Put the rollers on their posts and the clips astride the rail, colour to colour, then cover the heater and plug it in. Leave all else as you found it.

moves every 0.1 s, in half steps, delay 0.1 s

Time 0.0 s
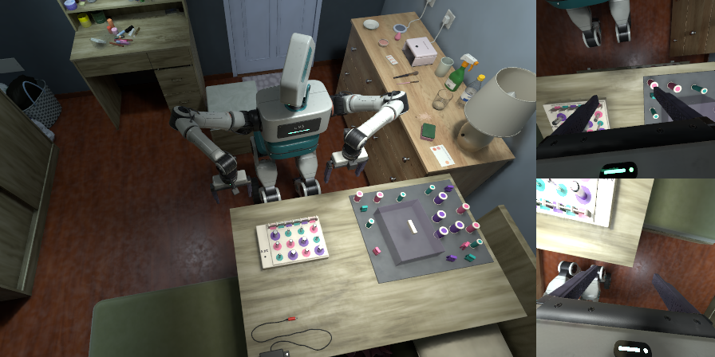C560 R462806402500600500403500476128e413742459 L577790418500600500597500523128e628735473

hold
R500496500 L500496500
R500484500e500482500 L500484500e500482500
R500466500e500464500 L500466500e500464500
R500454500e500456500 L500454500e500456500
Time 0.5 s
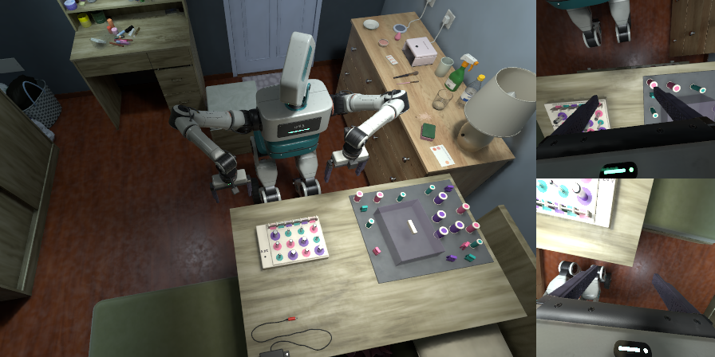C560 R462803402500600500403500476128e413740459 L577787418500600500597500523128e628734473

R500448500e502456501 L500448500e497456501
R500454500e502458501 L500454500e498458499
R500460500e500460500 L500460500e500460500
R500462500e500460500 L500462500e500460500
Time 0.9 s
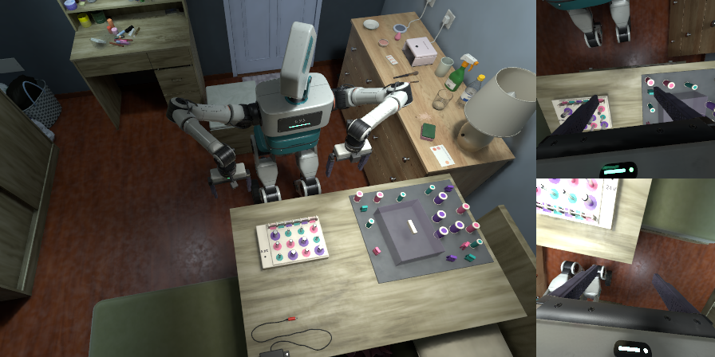C560 R462792402500600500403500476128e413730459 L577776418500600500597500523128e627724473

R500462500e500460500 L500462500e500460500
R500462500e500460500 L500462500e500462500
R500468500e498464499 L500468500e503464499
R500482500e496476498 L500482500e503474499
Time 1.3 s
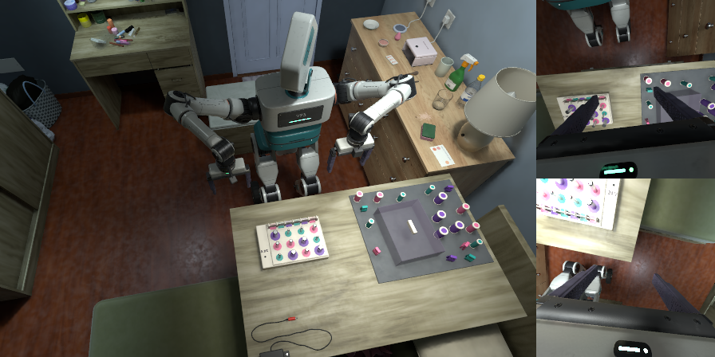C560 R462784402500600500403500476128e413721459 L577768418500600500597500523128e627715473

hold
hold
hold
hold
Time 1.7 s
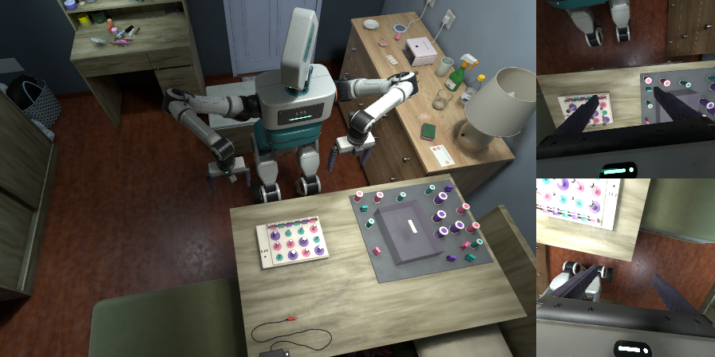C560 R462783402500600500403500477128e413718459 L577767418500600500597500523128e628712473

hold
L500500500 B501500496
B504500484
B508500469
R498502499 B511500455
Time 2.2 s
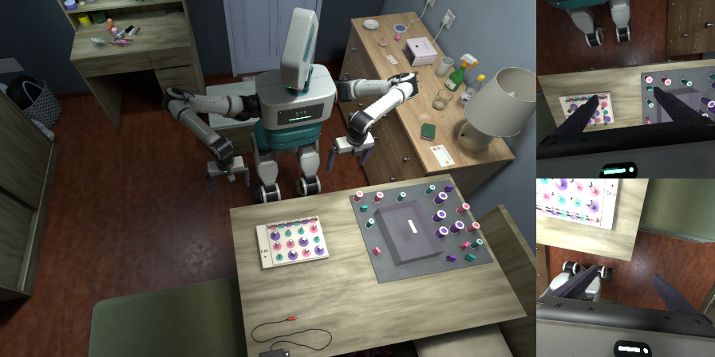C560 R460782403500600500402500478128e412718460 L575767417500600500598500521128e627712470

R497502501 L496500498 B514499443
B516499436
B517499432
B517499432
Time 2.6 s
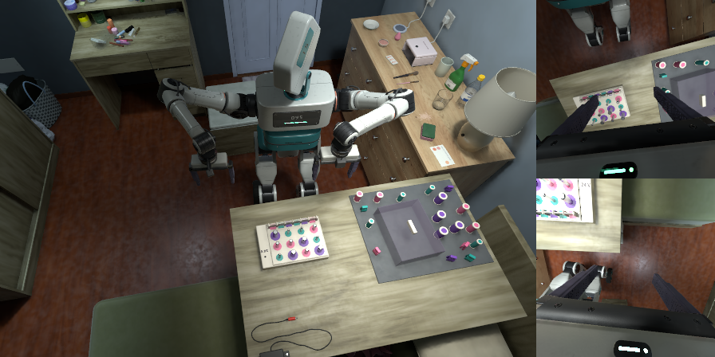C560 R443783410500600500400500495128e405719474 L559767404500600500600500505128e619712448

B516499435
B514499443
B511499454
R500498500 B508500467
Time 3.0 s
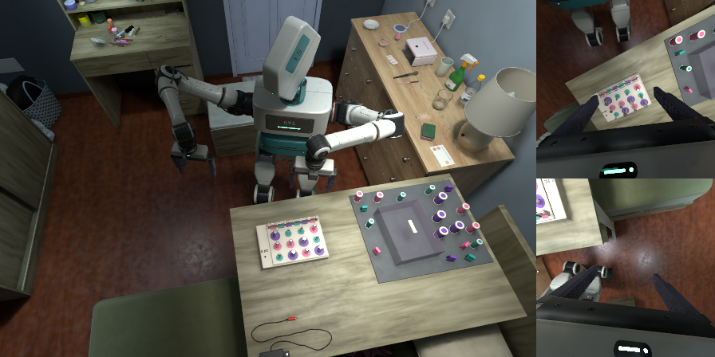C560 R424783421500600500401500515128e400719492 L536767392500600500599500485128e604712423

B504500481
R503498499 L503500499
R503500499
L502500501
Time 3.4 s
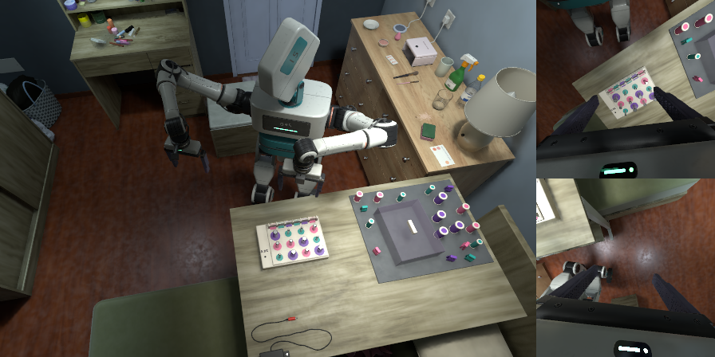C560 R418782426500600500402500522128e399719499 L529767390500600500598500478128e598712416

hold
hold
L518508500500496500460
L541520498500492500460
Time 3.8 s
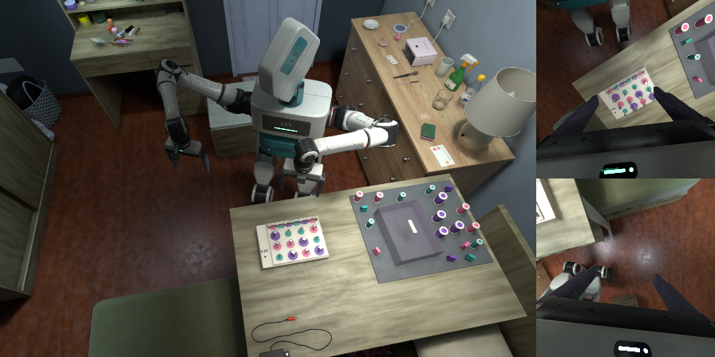C560 R419783426500600500402500522128e399718498 L529767390500600500598500478128e599712416

L567532495500486500460
L586540493500480500460
L594542495500474500460e583528522
L597544494500472500462e579528530
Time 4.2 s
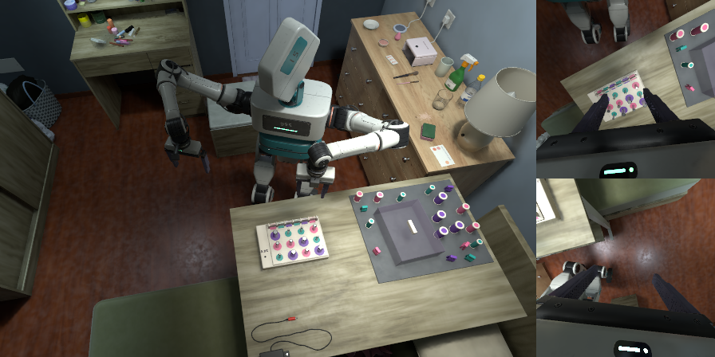C560 R419783426500600500402500522128e399718498 L543773389499600500599500489074e612717418

L597544494501472498500e576534531
L597546494501470498500e572540531
L595546493501470498500e568544533
L594546495500470500500e564546538
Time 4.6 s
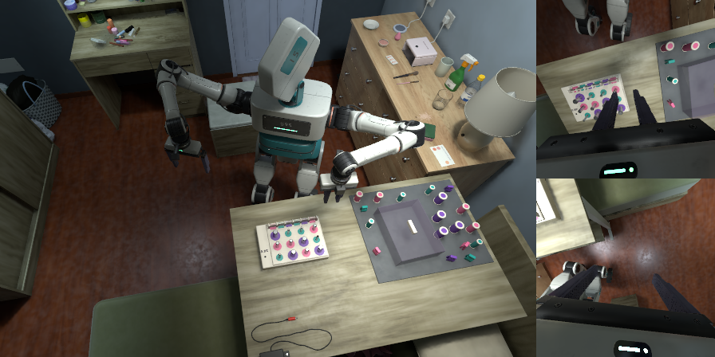C560 R419782426500600500402500522128e399718498 L564783387499600500599501511036e630724425

L594548495501470498500
L594550495501470498500
L592552494501472498500
L589556495501474498500
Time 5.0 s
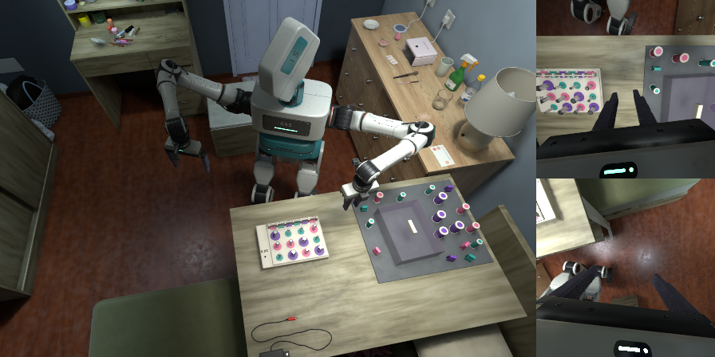C560 R419783426500600500402500522128e399718498 L586794386499600500594501534036e643736433

L588560494499474497500
L583564494498476499500
L569568496500478500500
L555570496501482498500
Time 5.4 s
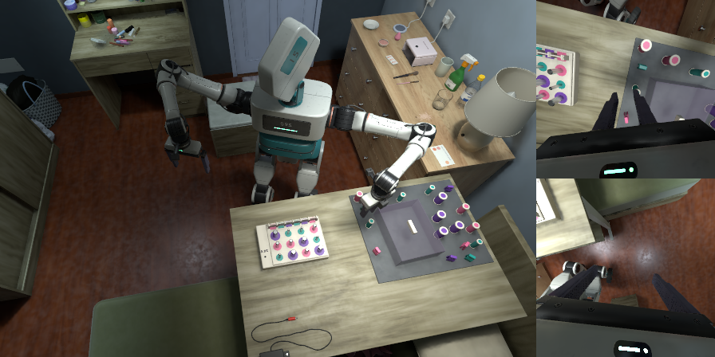C560 R419783426500600500402500522128e399718498 L605808384499600500585501552036e652749443

L535558497499488497500
L513540500498494499500
L502520501
hold
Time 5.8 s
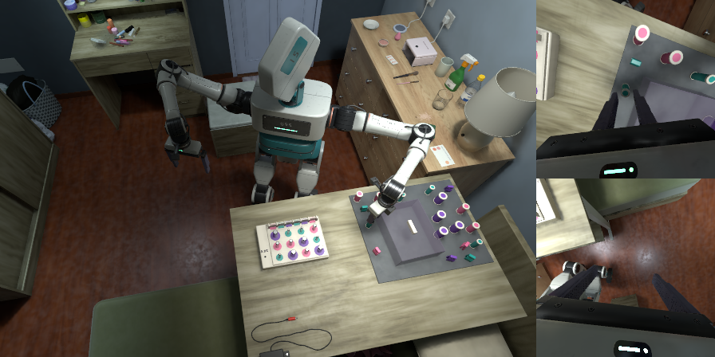C560 R419782426500600500402500522128e399718498 L613820384500600500580500560036e654755447

hold
hold
hold
L500514496500498500500
L501528494
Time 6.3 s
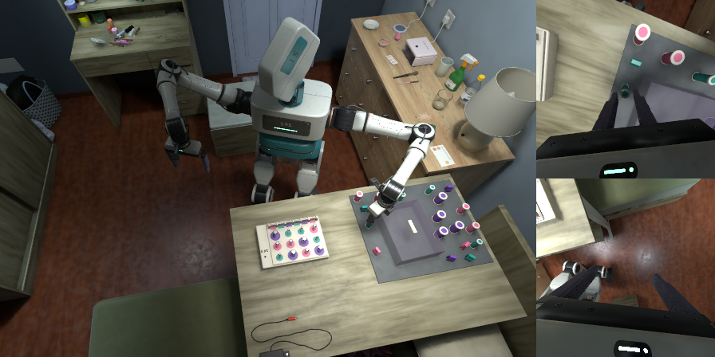C560 R419782426500600500402500522128e399718498 L613822384500600500580500561036e655755447

L500534496
L498530499500500500480
L500520500
L500510500
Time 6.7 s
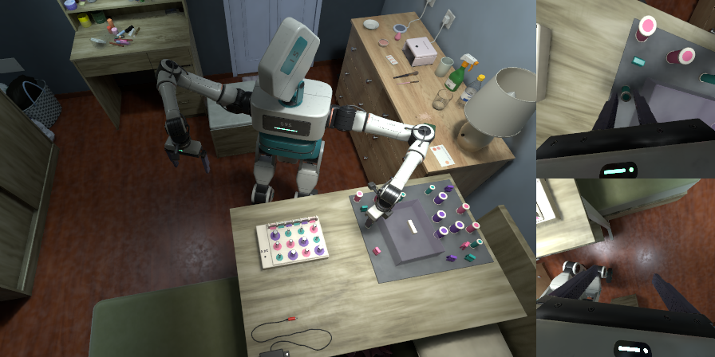C560 R419782426500600500402500522128e399718498 L613828383500600500579500561036e654755446

L500504500
hold
hold
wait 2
L500480500500500500490
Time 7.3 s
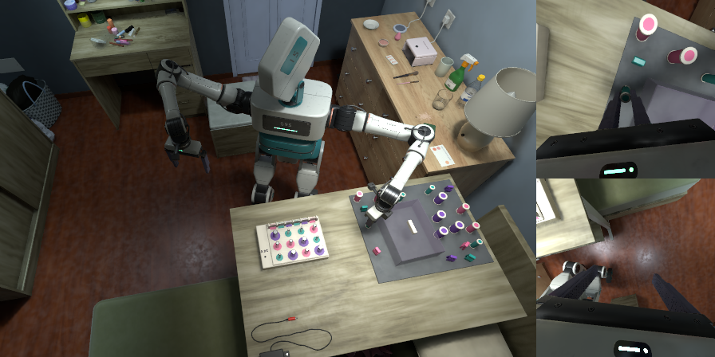C560 R419782426500600500402500522128e399718498 L613829383500600500579500561023e654756446

L497458501
L487436498
L475424497
L454426493
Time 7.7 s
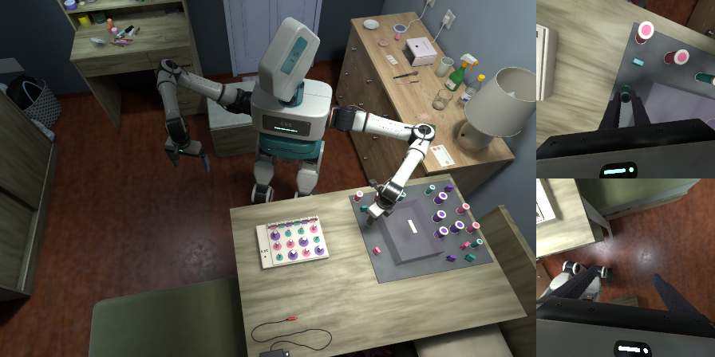C560 R419782426500600500402500522128e399718498 L612821383500600499579501561022e654755446

L438436490
L421448488
L409460487
L401472485
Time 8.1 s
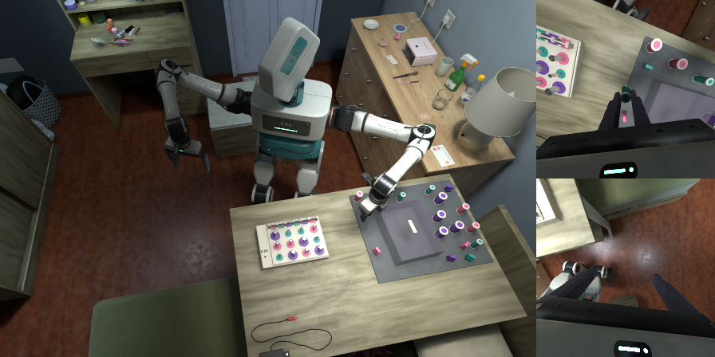C560 R419782426500600500402500522128e399718498 L599806381500600500579500561022e648746437

L398480486
L398488486
L396494485
L396498485
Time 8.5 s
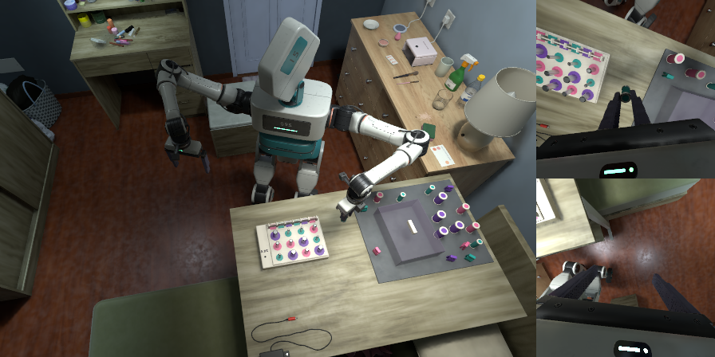C560 R419782426500600500402500522128e399718498 L576801378501600500579500561022e636737423

L396500485
L397502483
L397502483e413482460
L396504485e410484465
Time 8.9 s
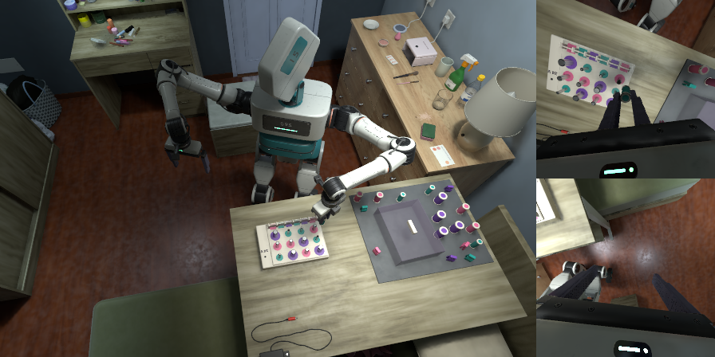C560 R419782426500600500402500522128e399718498 L553801375500600500579499561022e618733412

L398506486
L404512487
L417516488
L443520490
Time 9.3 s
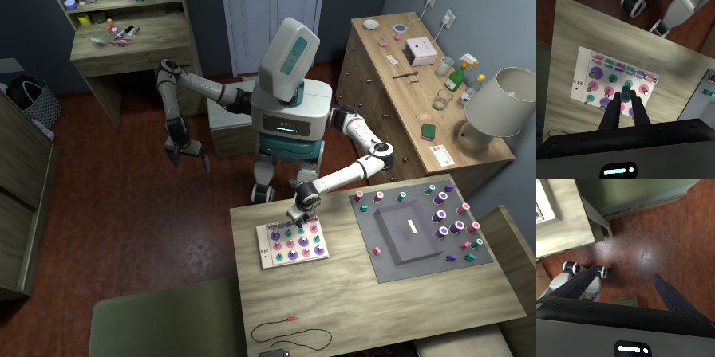C560 R419782426500600500402500522128e399718498 L530803372500600501579499561022e597732404

L470522494
L487514498
L498504499
hold
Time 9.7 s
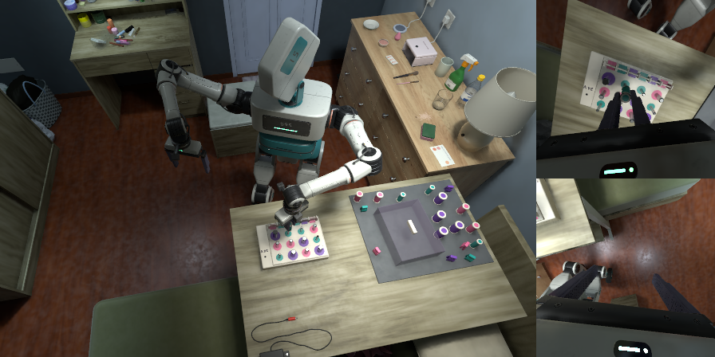C560 R419782426500600500402500522128e399718498 L521807371500600500579500561022e590734402

hold
hold
L500514500
L497528501501500498500
L497542501
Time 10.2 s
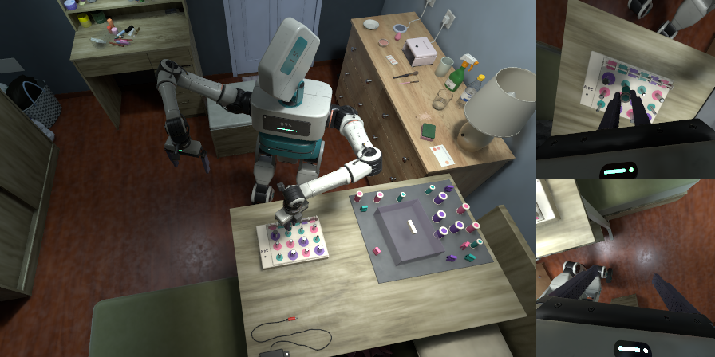C560 R419782426500600500402500522128e399718498 L521808371500600500579500561022e590734402

L500548500
L500542500e499510497
L500532500500500500510e498504499
L500518500500500500508e499508497
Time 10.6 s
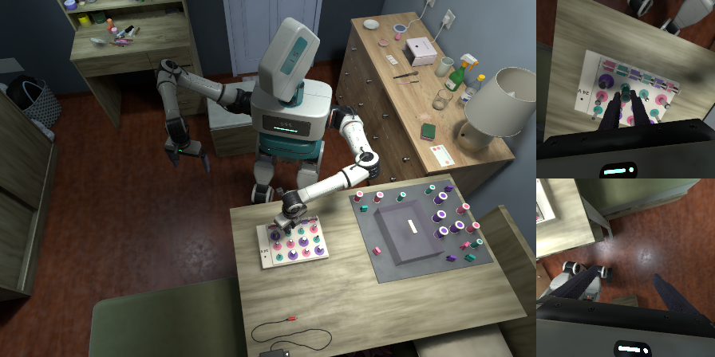C560 R419783426500600500402500522128e399718498 L521818371500600500579499561022e589738401

L500508500
hold
hold
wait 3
L500480500
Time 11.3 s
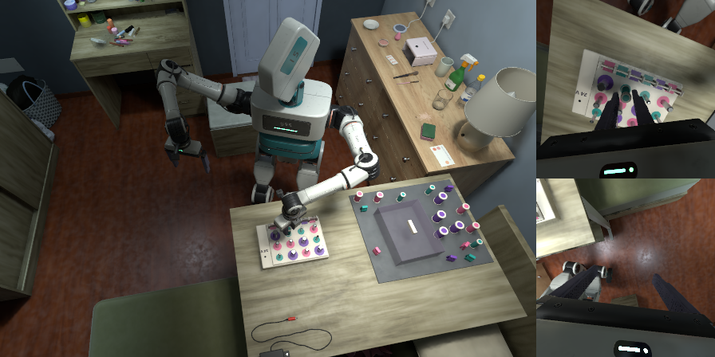C560 R419782426500600500402500522128e399718498 L521820371500600500579499561030e588739400

L505460503
L522454513503496504500
L542458527506490505513
L566468539510486507500
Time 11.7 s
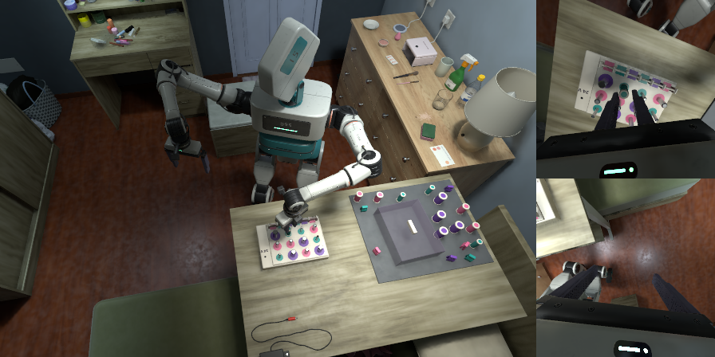C560 R419783426500600500402500522128e399718498 L523813372499600501578500562030e592736402

L581478548513482511500
L587488554514480513500
L588494556515480514500e613514551
L589498555515478514500e610518562
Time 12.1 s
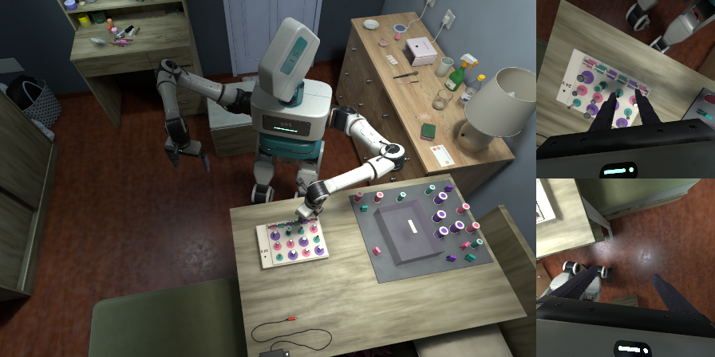C560 R419782426500600500402500522128e399719498 L540808382491599508570501572043e614736408

L587500554514478516500
L587500554514478516500
L588500552513476515500
L588502552512476517500
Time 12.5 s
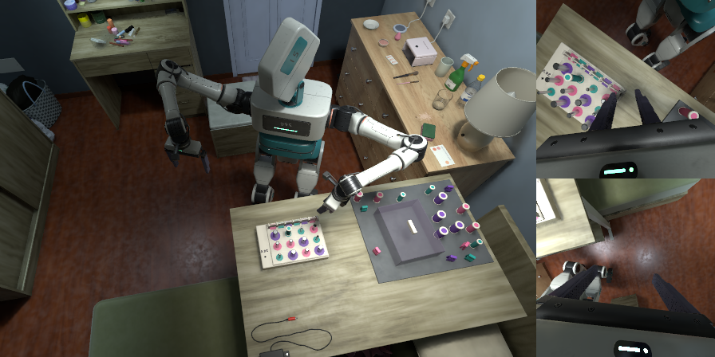C560 R419783426500600500402500522128e399719498 L560807394476596515556501583043e639743424

L588502552512478517500
L588504552512478517500
L586510551510480516500
L587516549507480517500
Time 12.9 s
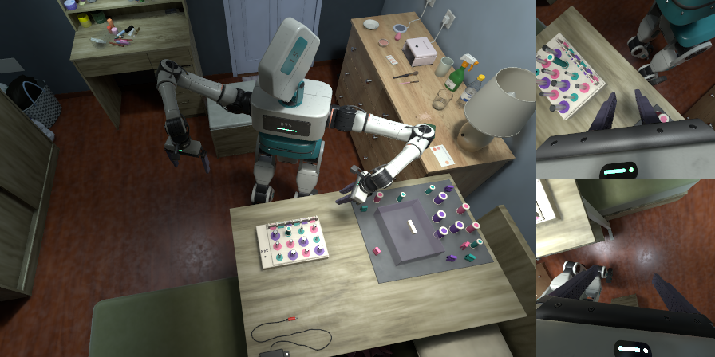C560 R419782426500600500402500522128e399719498 L579808405460590517540501592043e655757449

L586522547507480517500
L576534541506484514500e500558596
L559544533504488511500e493548574
L538544518504490506500
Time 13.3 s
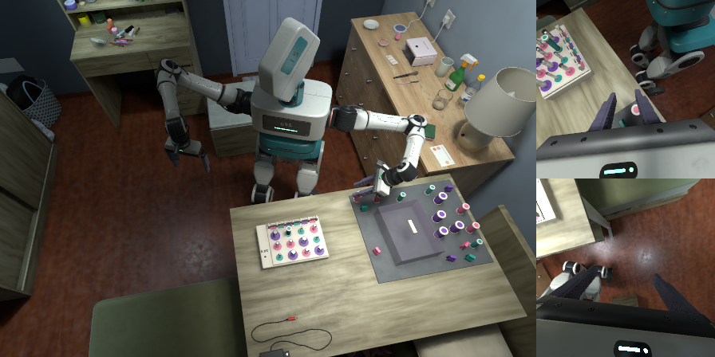C560 R419782426500600500402500522128e399719498 L597813415446583514526501596043e659772475

L518536509504494502500
L505522503
hold
hold
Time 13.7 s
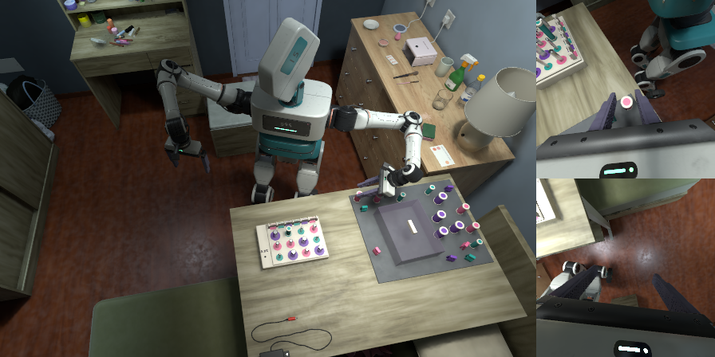C560 R419782426500600500402500522128e399719498 L602820418443581513521500598043e658775482

L500500500500500500500
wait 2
L501514498
L503528499
L502532501
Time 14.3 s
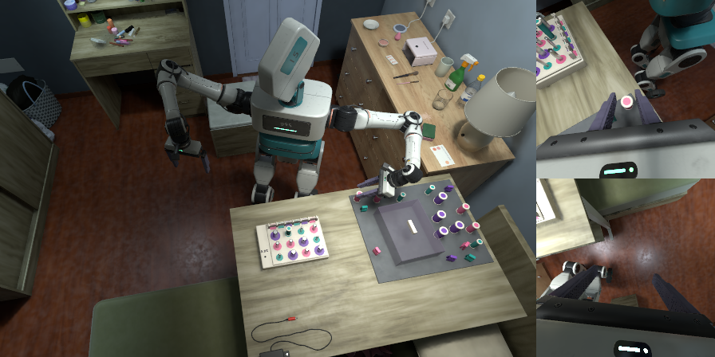C560 R419782426500600500402500522128e399719498 L602821418443581513521500598043e658775482

L500530500500500500480
L500522500
L500510500
L500504500
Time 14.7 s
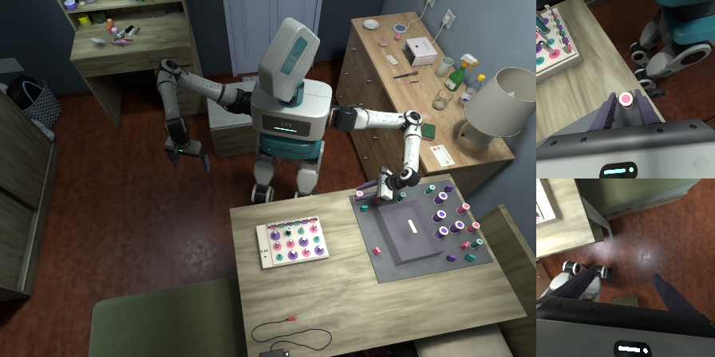C560 R419782426500600500402500522128e399719498 L603828418443581513522500598043e658775482

hold
hold
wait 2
L500482500500500500490e498508499
L498460499e499508497
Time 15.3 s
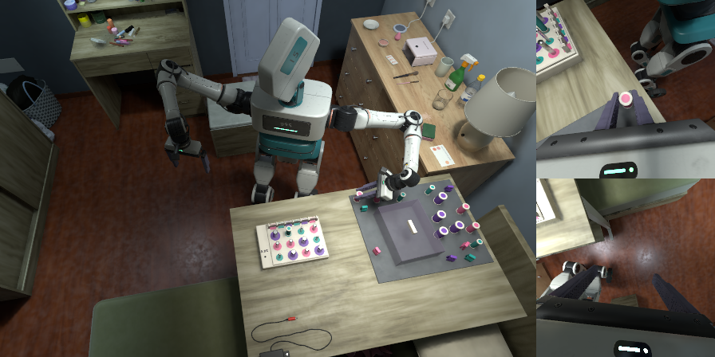C560 R419783426500600500402500522128e399719498 L603828418443581513522500598030e658775482

L488436492e503496486
L477420484e506484470
L459422474e507476450
L442432463
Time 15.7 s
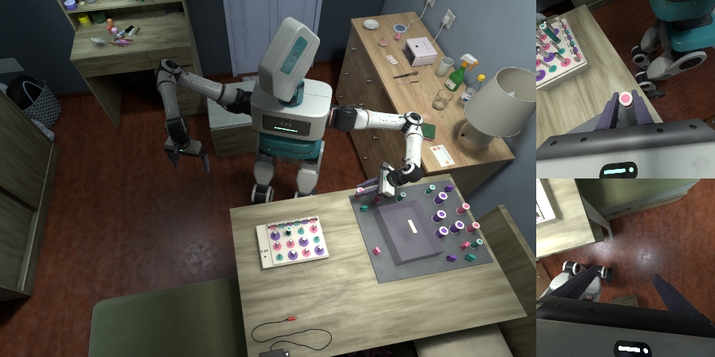C560 R419782426500600500402500522128e399718498 L600815416443581512521500598029e659774479

L431444455
L422458451
L417470446
L415480445
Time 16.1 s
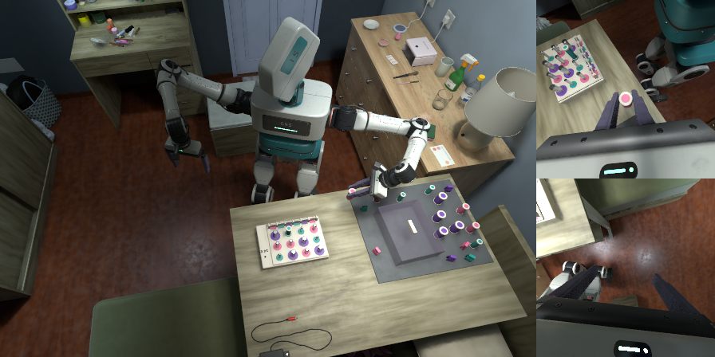C560 R419783426500600500402500522128e399718498 L585802407443581514522499598029e659765462

L414488445
L414492443
L414496443
L414500443497498501500e451458423
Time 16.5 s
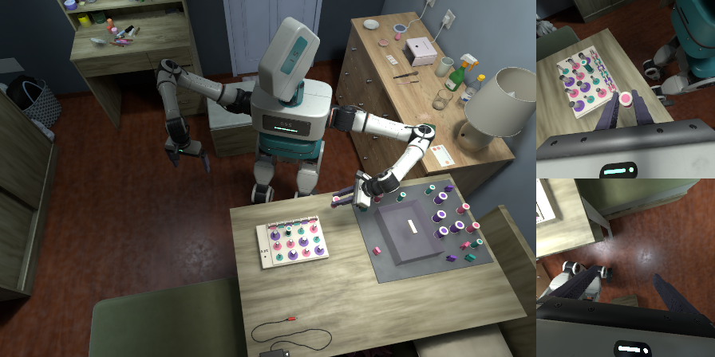C560 R419782426500600500402500522128e399718498 L566799394443581514522499597029e652753442

L414500443e445460426
L415500441e438468427
L415502441e432476429
L414502443e428482434
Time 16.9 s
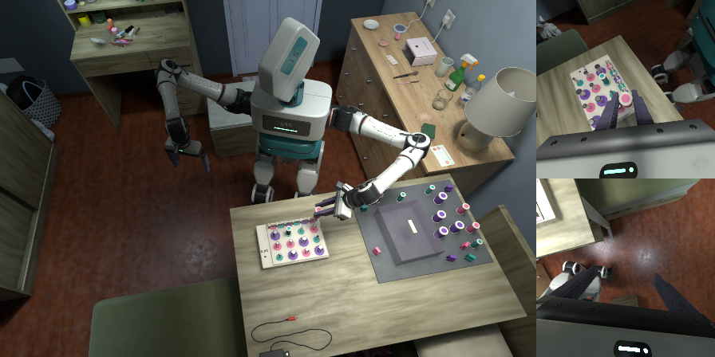C560 R419782426500600500402500522128e399718498 L546798382443581513522499598029e639744425

L414502443e424484441
L415502441
L415506441
L415508441
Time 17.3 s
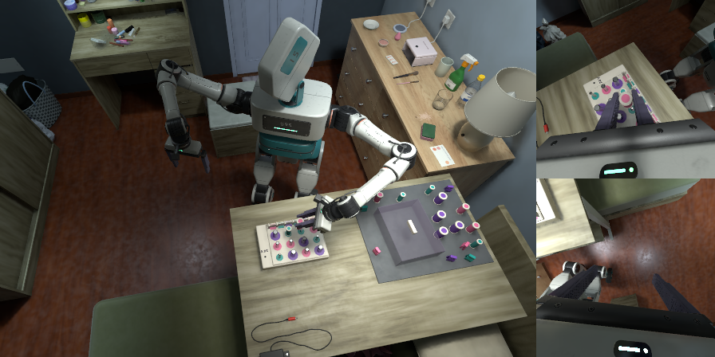C560 R419783426500600500402500522128e399718498 L527799370443581513522499598029e622741411

L422514446
L434522452
L459528466
L480530481
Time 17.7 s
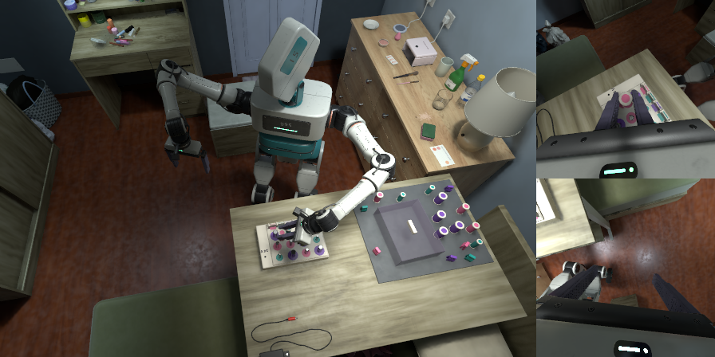C560 R419783426500600500402500522128e399718498 L509802359443581513522499598029e602743402

L495518493
hold
L503502499
hold
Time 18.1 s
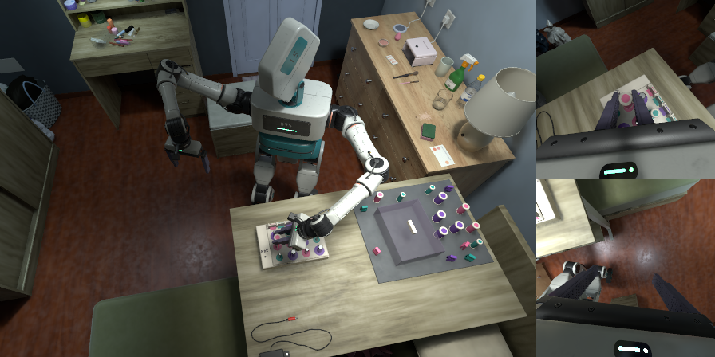C560 R419782426500600500402500522128e399718498 L506806357442581513521500598029e599746400

hold
hold
L500512500
L500528500
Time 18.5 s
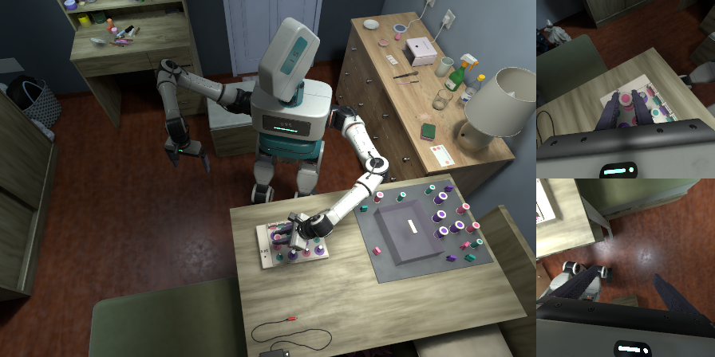C560 R419782426500600500402500522128e399718498 L507806357443581512521500598029e599746400

L499542502
L500548500
L500542500
L500532500500500500510e496508498
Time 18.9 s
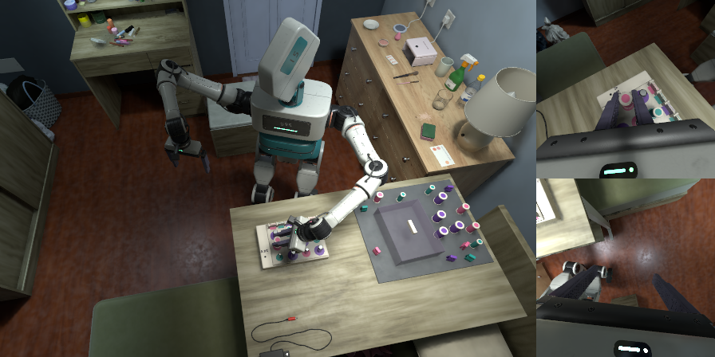C560 R419782426500600500402500522128e399718498 L507814357443581513521500598029e599750400

L500518500500500500509
L500506500
hold
hold
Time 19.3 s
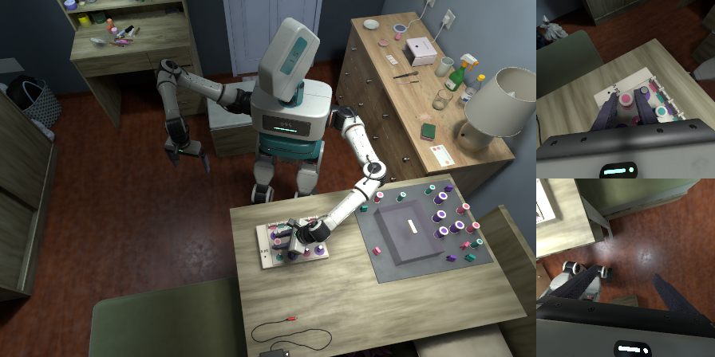C560 R419783426500600500402500522128e399719498 L506819357442581513521500598039e599751399

hold
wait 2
L500480500
L504460500
L524454501499496497500
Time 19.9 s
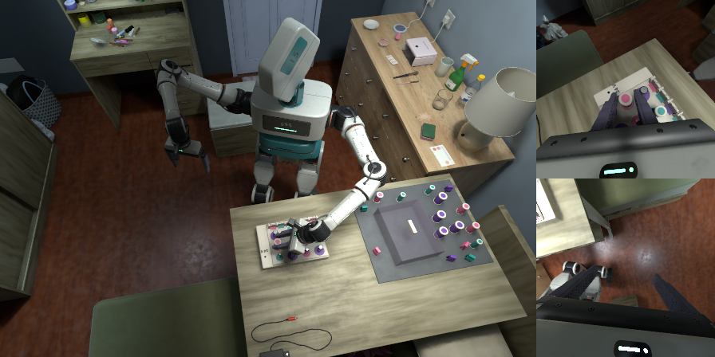C560 R419783426500600500402500522128e399719498 L507817357443581513521500598038e599751400

L547456503500490496512
L573470505500486496500
L595486506500484496500
L603496508500484496500
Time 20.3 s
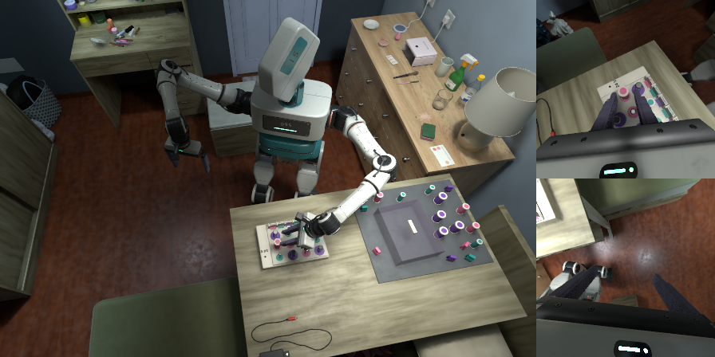C560 R419783426500600500402500522128e399719498 L517808357444582508515500599038e609745403

L605498509501482494500e579488547
L605500509501482494500e570490548
L603502508501482494500e567498550
L603502508502480492500e563504553
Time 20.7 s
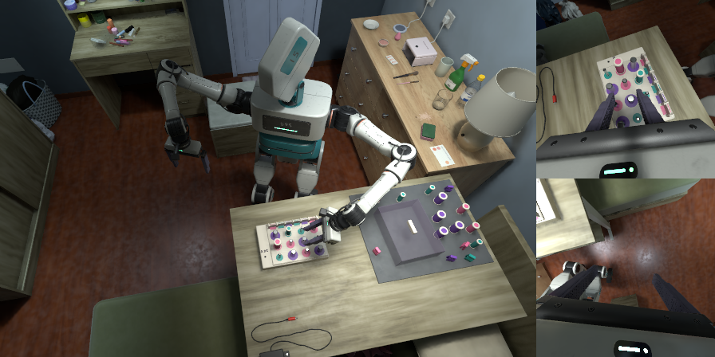C560 R419782426500600500402500522128e399718498 L540808359446584500501501600050e627743414

L606502507502480492500e557508552
L606502507502480492500e553510555
L606500507502480492500e549514555
L605500509502478492500e544518555
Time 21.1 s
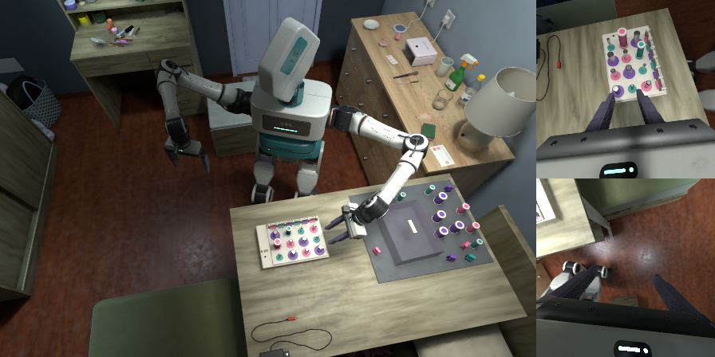C560 R419783426500600500402500522128e399719498 L564808360451587492485500599050e641744426

L605502509504478493500e539520552
L605502509504478493500
L606502507504478493500
L606502507504478493500
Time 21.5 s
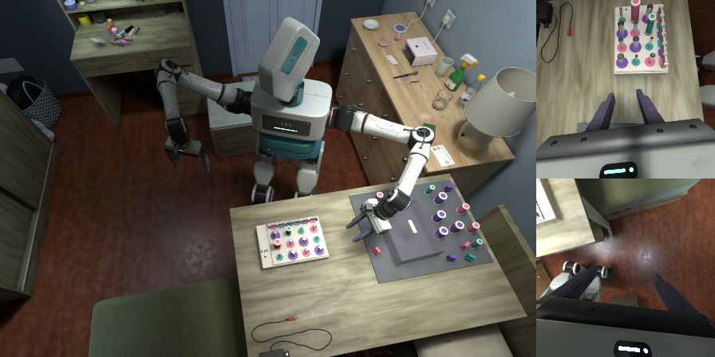C560 R419782426500600500402500522128e399718498 L587808362458589486468500595050e650749439

L605502509502478492500
L605500509504478493500
L605500509504478493500
L605502509504480493500
